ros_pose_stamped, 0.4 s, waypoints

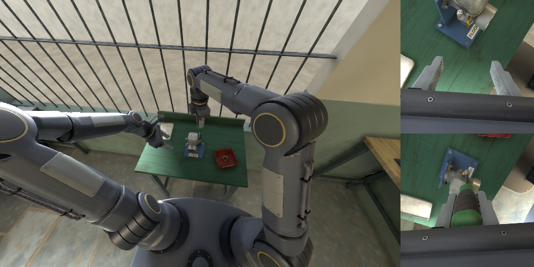R 468 80 1071, 0 0 -100, -87 -49 0, 29. L 404 234 964, 24 -44 -87, -87 -49 0, 70. Base. Head 9 52. Camera 47 13 1534, 61 9 -79, 15 -99 0
right_pose: {position: {x: 0.4685, y: 0.0804, z: 1.0711}, orientation: {x: 0.864, y: -0.503, z: -0.001, w: 0.000}}
right_gripper: {position: 0.0288}
left_pose: {position: {x: 0.4045, y: 0.2339, z: 0.9641}, orientation: {x: 0.833, y: -0.489, z: 0.224, w: 0.132}}
left_gripper: {position: 0.0701}
base: {forward: 0.0000, left: 0.0000, turn_left: 0.000}
head: {pan: 0.155, tilt: 0.907}

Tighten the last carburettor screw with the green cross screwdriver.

right_pose: {position: {x: 0.4685, y: 0.0804, z: 1.0771}, orientation: {x: 0.988, y: -0.155, z: -0.001, w: 0.000}}
right_gripper: {position: 0.0189}
left_pose: {position: {x: 0.4042, y: 0.2338, z: 0.9644}, orientation: {x: 0.833, y: -0.489, z: 0.224, w: 0.132}}
base: {forward: -0.0001, left: -0.0001, turn_left: 0.000}
